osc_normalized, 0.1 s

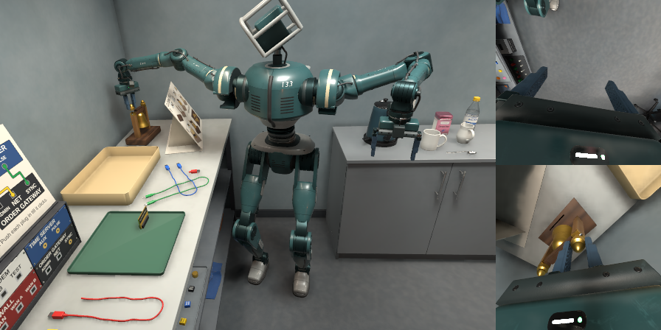R -13 -794 212, 0 0 -100, 93 -36 0, 26. L 295 454 237, 0 0 -100, 0 100 0, 110. Base. Camera 1346 329 750, -82 -30 -49, -32 95 -4

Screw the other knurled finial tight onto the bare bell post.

[0.002, 0.004, -0.008, -0.006, -0.002, 0.000, 0.64, 0.000, 0.000, 0.000, 0.000, 0.000, 0.000, -1.00, 0.000, 0.000, 0.000]
